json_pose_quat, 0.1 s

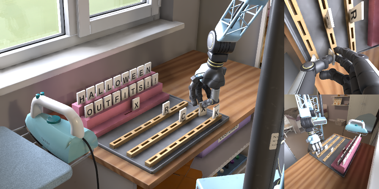R 776 -7 67, 21 8 -98, 91 34 22, 1, tips 0 -8 175, 30 17 178, 0 17 180, -30 -21 141. Camera -621 545 823, 88 -19 -44, -20 -98 2
{"arm": {"position": [0.776, -0.007, 0.067], "rotation": [0.062, 0.565, 0.818, 0.091], "gripper": 0.001, "thumb": [0.000, -0.008, 0.175], "index": [0.030, 0.017, 0.178], "middle": [0.000, 0.017, 0.180], "ring": [-0.030, -0.021, 0.141]}}

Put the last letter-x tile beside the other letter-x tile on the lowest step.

{"arm": {"gripper": 0.000, "thumb": [0.000, 0.002, 0.169], "middle": [0.000, 0.006, 0.176]}}
